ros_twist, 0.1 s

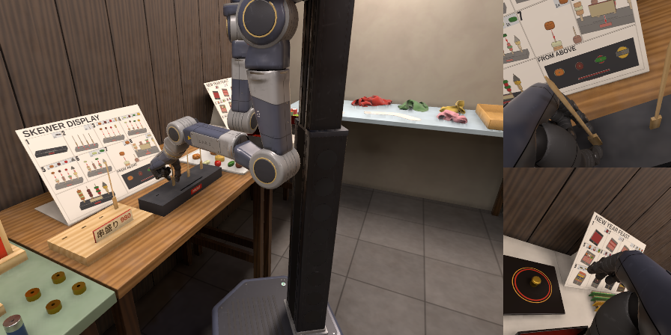R 41 -560 253, 15 -31 -94, 40 -85 34, 96, tips 15 -12 123, 21 106 124, 4 106 125, -13 107 122, -28 104 102. L 343 -100 68, -16 -26 -95, -89 46 2, 6, tips 15 -31 124, 15 -62 125, 7 -42 71, -10 -41 62, -22 -40 56. Base. Camera 200 857 497, -12 -91 -39, -99 13 -1

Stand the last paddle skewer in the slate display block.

right_twist: {linear: {x: 0.000, y: 0.000, z: 0.000}, angular: {x: 0.00, y: 0.00, z: 0.00}}
right_gripper: {position: 0.096}
right_thumb: {thumb_x: 0.000, thumb_y: 0.000, thumb_z: 0.000}
right_index: {index_x: 0.000, index_y: 0.000, index_z: 0.000}
right_middle: {middle_x: 0.000, middle_y: 0.000, middle_z: 0.000}
right_ring: {ring_x: 0.000, ring_y: 0.000, ring_z: 0.000}
right_little: {little_x: 0.000, little_y: 0.000, little_z: 0.000}
left_twist: {linear: {x: 0.000, y: 0.000, z: 0.000}, angular: {x: 0.00, y: 0.00, z: 0.00}}
left_gripper: {position: 0.007}
left_thumb: {thumb_x: 0.000, thumb_y: 0.000, thumb_z: 0.000}
left_index: {index_x: 0.000, index_y: 0.000, index_z: 0.000}
left_middle: {middle_x: 0.000, middle_y: 0.000, middle_z: 0.000}
left_ring: {ring_x: 0.000, ring_y: 0.000, ring_z: 0.000}
left_little: {little_x: 0.007, little_y: 0.001, little_z: 0.015}
cmd_vel: {linear: {x: 0.000, y: 0.000}, angular: {z: 0.00}}
